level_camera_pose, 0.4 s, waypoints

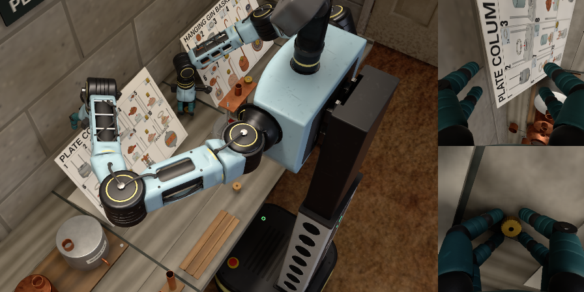R -111 1341 1111, -1 100 0, -9 0 -100, 18, tips 18 -17 131, 19 17 131, -19 17 131, -19 -18 131. L -349 1056 788, -32 94 14, 77 34 -54, 79, tips 19 48 131, 19 -47 131, -19 -48 131, -19 48 131. Base. Camera 1358, 0 82 58, 100 0 0
R472835528499600500491500400018t500500500i500500500m500500500r500500500 L413764447468594514577534446079t500500500i500500500m500500500r500500500 B500500500

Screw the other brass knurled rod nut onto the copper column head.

R472835528500600500491500400003t500508500i500493500m500491500r500508500 L413764447469594514577533446079
